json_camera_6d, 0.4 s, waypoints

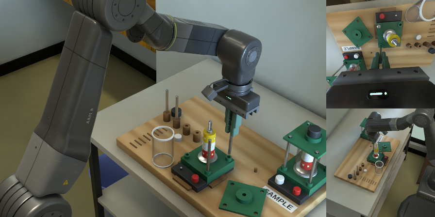R 171 51 1244, 0 81 59, -66 -45 60, 7. Base. Camera 946, 0 -80 -59
{"arm": {"position": [0.171, 0.051, 1.244], "rotation": [-0.747, 0.391, -0.537, -0.664, -0.445, 0.600], "gripper": 0.007}, "base": [0.000, 0.000, 0.000]}

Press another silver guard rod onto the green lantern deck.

{"arm": {"position": [0.170, 0.059, 1.250], "rotation": [-0.748, 0.392, -0.536, -0.664, -0.445, 0.601], "gripper": 0.000}, "base": [0.000, 0.000, 0.000]}
